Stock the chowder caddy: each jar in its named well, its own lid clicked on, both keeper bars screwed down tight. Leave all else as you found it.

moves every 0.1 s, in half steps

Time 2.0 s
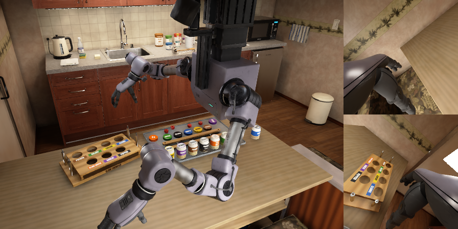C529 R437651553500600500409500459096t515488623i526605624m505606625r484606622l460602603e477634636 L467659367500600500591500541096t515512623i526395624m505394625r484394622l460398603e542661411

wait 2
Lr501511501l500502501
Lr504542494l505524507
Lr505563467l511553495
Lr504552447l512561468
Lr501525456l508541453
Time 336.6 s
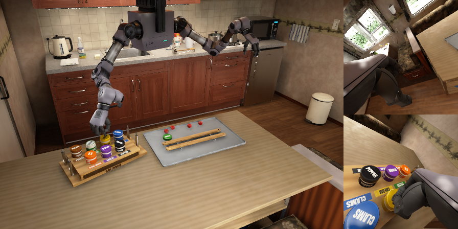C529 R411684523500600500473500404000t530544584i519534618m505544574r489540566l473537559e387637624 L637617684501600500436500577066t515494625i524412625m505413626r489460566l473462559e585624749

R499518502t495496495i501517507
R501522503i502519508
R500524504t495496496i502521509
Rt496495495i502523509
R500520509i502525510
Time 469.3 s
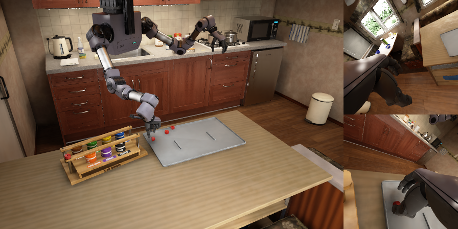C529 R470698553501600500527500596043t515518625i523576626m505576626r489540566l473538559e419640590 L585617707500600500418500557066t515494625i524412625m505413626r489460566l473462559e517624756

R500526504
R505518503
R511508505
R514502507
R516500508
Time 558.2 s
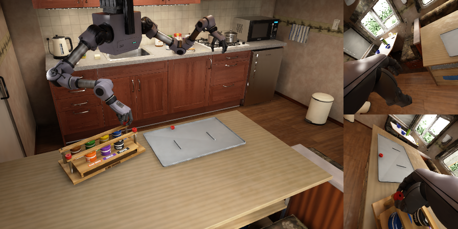C529 R435679550500600500595500470017t514531624i522564625m505562624r489540559l473538554e337629589 L585617707500600500418500557066t515494625i524412625m505413626r489460566l473462559e517624756

R502500501498612499500t505527490i499485495m500490496r500501497l500501498
R503500499498616499500t505526490l500501498
R503500499497614501500m500491496r500501498
R503500499497614501500t505525490i499486495l500501499
R504500500499614502500t505525491i499487496m500493497r500501499l500501499
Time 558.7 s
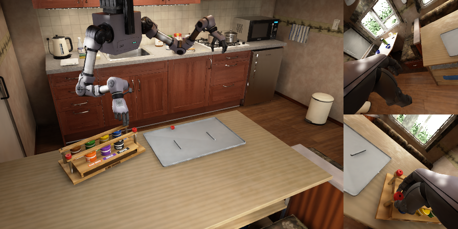C529 R435679550500600499528499404017t514530624i522563625m505561624r488542556l473539552e366659619 L585617707501600500418500557066t515494625i524412625m505413626r489460566l473462559e517624756

R503500499499612502500t504519494i499490497m500494498
R504500500499594502500t501507498i500497499m500498499
R504500500499576502500t500501500i500501500m500501500r500499501l500499501
R504500497499548502500t501500500
R503500499499518502500t501500500i500501500
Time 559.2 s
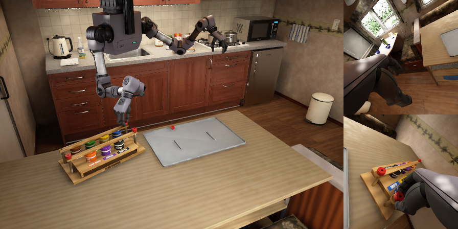C529 R435679550499600500457499410021t512528624i522565625m505563625r488542556l473539552e392662625 L585617707501600500418500557066t515494625i524412625m505413626r489460566l473462559e517624756

R501500498499482502500t501500500i500501500m500500499
R500500500500448500500t501499500i500503500m500502500
R498500499500420500500t502495500i500505500m500506500r500499502l500499502
R498500499500398500500m500507501r500499505l500499504
R498500499500392500500t501497500m500505501r500499505l500499505
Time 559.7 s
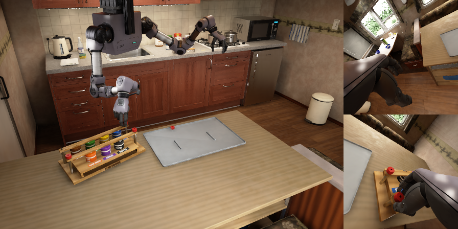C529 R435680550499600499505499400030t515523625i522569625m505568625r488541559l473538554e377662624 L585617707500600500418500557066t515494625i524412625m505413626r489460566l473462559e517624756

R500498500501388498500t501500500r500499506l500500505
R500498500501388498500t500501500r500500505
R499498502501388498500l500500502
R501500503503390499500r500500502
R499500502504390497500
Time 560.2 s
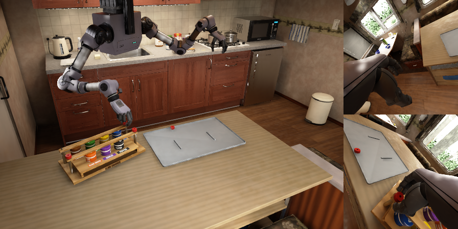C529 R435680550499600498586500449032t515523625i523570625m505570625r489540566l473538559e341639597 L585617707500600500418500557066t515494625i524412625m505413626r489460566l473462559e517624756

R498500499504392497500
R499500497503398499500
R502498496503398499500
R501498498503390499500
R502496501503388499500
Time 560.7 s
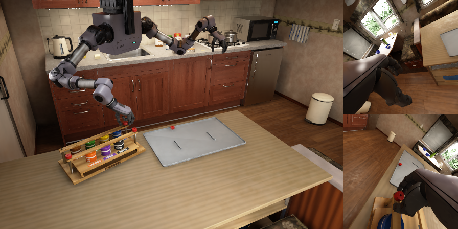C529 R435680550500600499595500531032t515523625i523570625m505570625r489540566l473538559e345626580 L585617707500600500418500557066t515494625i524412625m505413626r489460566l473462559e517624756

R503496504503388499500t500502500i500499500m500499500
R502498501503400499500t500505500i500496500m500495500
R502498501502418501500t500506500i499492500m500492500
R499500502501448503500t500505500i500495500m500495500
R500500500501474503500t500505500i500495500m500495500
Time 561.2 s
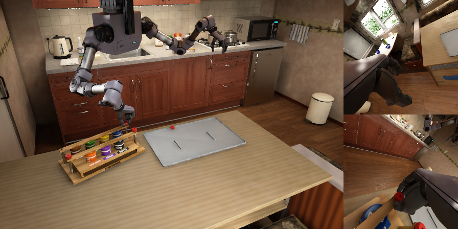C529 R436679550502600500539499592022t515527625i522565626m505564625r489540566l473538559e370639580 L585617707501600500418500557066t515494625i524412625m505413626r489460566l473462559e517624756

Rt501509498i500496499m500497499
R500500500499498502500t502520493i499491497m500491496r500500497l500500498
Rt503530488i499485494m500487493
Rt502528489i499486495r500500497l500500497
Rt503530488i499484495m500486494r500500497
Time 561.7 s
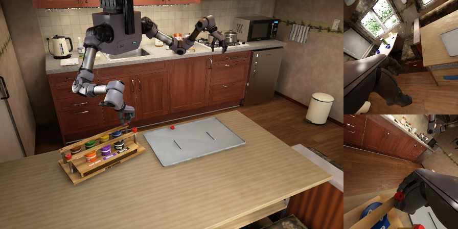C529 R435680550501600500535499594018t514530624i522564625m505562625r489540563l473538557e372639581 L585617707500600500418500557066t515494625i524412625m505413626r489460566l473462559e517624756

R500498500500520500500t503525491i499487496m500489495r500500497l500500498
R500498500500548500500t503521493i499489497m500490497l500500498
R500500500500578500500r500500497l500500498
R500500500500598500500t503523492i499488496m500490496l500501498
R498500499500608500500t503524491i499487496m500489495r500501497l500501498
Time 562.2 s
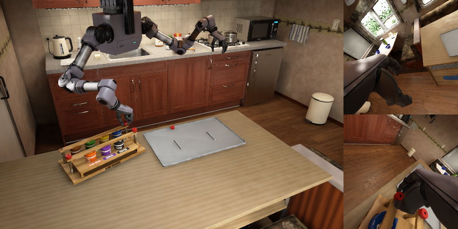C529 R435679550500600500581500559018t515530624i522564625m505562625r489540559l473538554e355633580 L585617707500600500418500557066t515494625i524412625m505413626r489460566l473462559e517624756

R498500499499610497500t503525491m500488495l500501498
R500500500499612497500l500501498
R502500501499610497500t503524491m500489495r500501499
R502500501499608497500
R502500501498610499500
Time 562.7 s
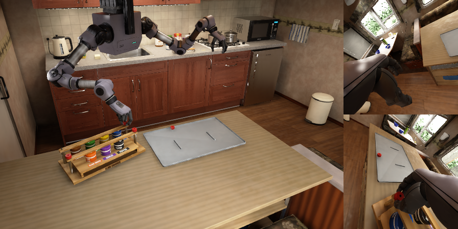C529 R435680550500600500594500466018t515530624i522564625m505562625r488542557l472539551e337627588 L585617707500600500418500557066t515494625i524412625m505413626r489460566l473462559e517624756

R503500499498612499500t503523492r500501499l500501499
R503500499498612499500
R501500498497612501500
R501500498499614502500i499488496m500491496r500501500
R501500498499612502500
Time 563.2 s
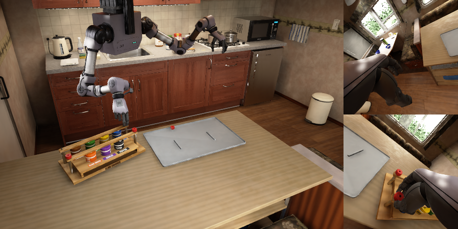C529 R435680550501600500534499406018t515529624i522563625m505561625r488543556l472540551e363658618 L585617707501600500418500557066t515494625i524412625m505413626r489460566l473462559e517624756

R503500499498614504500t503522493i499490497m500493497
R503500499498602504500t501510498i500496499m500497499
R503498499498582504500t501500500i500501500m500501500r500499500
R501500498499552502500t501500500
R501500498501526503500t501500500i500501500
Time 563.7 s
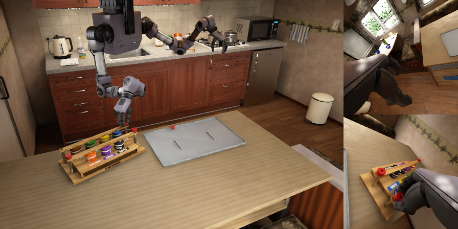C529 R435680550500600499456499410022t515527625i522564625m505563625r488542556l472540551e392663626 L585617707501600500418500557066t515494625i524412625m505413626r489460566l473462559e517624756

R500500500501490503500i500501500m500500499
R500500500499458502500t500499500i500502500m500502500
R497502501500426500500t500496499i501506500m500506500r500500501l500499501
R498500499500404500500m500507500r500499505l500499504
R498498499500392500500m500505500r500499506
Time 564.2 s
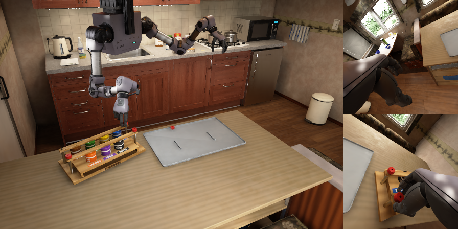C529 R435680550499600499508499400031t515523624i522569625m505569625r488542559l472539553e379663625 L585617707500600500418500557066t515494625i524412625m505413626r489460566l473462559e517624756

R500498500500388500500t500499500i500501500r500499505l500499505
R500500500501386498500t500501500r500499505l500499504
R501500503501386498500r500499504l500499504
R499498502503388499500l500499503
R501500503503388499500r500500502
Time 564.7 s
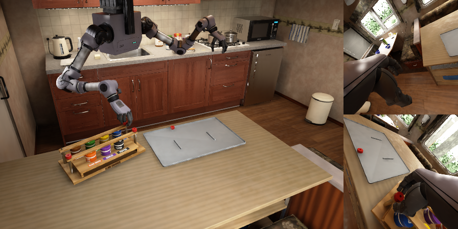C529 R435680550499600498588500453032t515524624i523570625m505570625r489540565l473538559e342641599 L585617707500600500418500557066t515494625i524412625m505413626r489460566l473462559e517624756

R500498500504392497500r500500501
R498500499503398499500
R500498496503398499500
R501498498503392499500
R502496501504388497500
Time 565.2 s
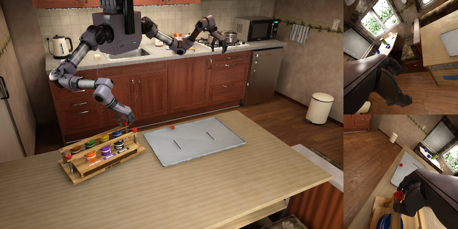C529 R435680550500600499590500543031t515524624i523570625m505570625r489540566l473538559e344626581 L585617707500600500418500557066t515494625i524412625m505413626r489460566l473462559e517624756

R501498503503386499500
R504498502503394499500t500503500i500496500m500498500
R504498502502414501500t500506500i500495500m500494500
R502498501502438501500t500509500i500495500m500491500
R500498500501468503500t500504500i500495500m500496500
